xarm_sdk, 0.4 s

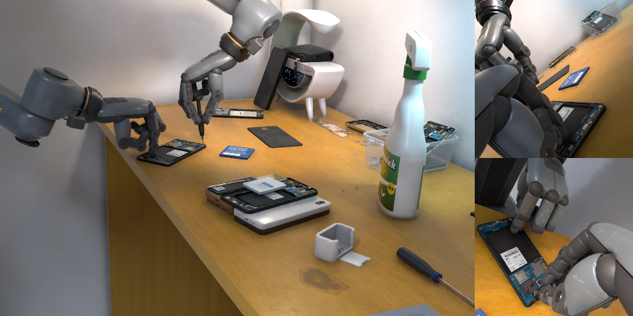R 572 -161 64, 1 0 -100, -71 71 0, 0, tips 19 39 123, 24 54 124, 6 55 124, -14 43 56. L 465 -154 16, 46 -13 -88, -85 23 -48, 0, tips 23 -44 81, 23 -38 119, 6 -44 75, -13 -40 67. Base. Camera -174 -1048 377, 65 68 -32, 73 -68 4
right.set_servo_cartesian([571.6, -161.1, 63.8, -179.8, 0.2, -135.0])
right.set_gripper_position(0)
right.move_thumb(19.0, 38.6, 122.6)
right.move_index(24.1, 53.6, 124.1)
right.move_middle(5.6, 55.2, 124.3)
right.move_ring(-13.6, 43.1, 56.3)
left.set_servo_cartesian([464.7, -154.2, 16.2, -151.2, -0.3, -105.1])
left.set_gripper_position(0)
left.move_thumb(23.5, -43.9, 80.6)
left.move_index(22.8, -38.2, 119.2)
left.move_middle(5.6, -43.7, 75.1)
left.move_ring(-13.1, -40.5, 66.6)
base.move(0.0, 0.0, 0.0)

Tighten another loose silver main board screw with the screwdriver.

right.set_servo_cartesian([571.2, -161.1, 64.8, -179.9, 0.2, -135.0])
right.move_thumb(18.1, 52.7, 117.3)
right.move_index(24.1, 47.5, 121.9)
right.move_middle(5.6, 43.4, 118.5)
right.move_ring(-13.5, 43.2, 56.3)
left.set_servo_cartesian([465.2, -152.3, 9.0, -151.6, 0.1, -105.1])
left.move_thumb(23.5, -43.9, 79.9)
left.move_index(22.9, -35.5, 117.9)
left.move_middle(5.6, -43.6, 75.6)
left.move_ring(-13.1, -40.5, 66.5)
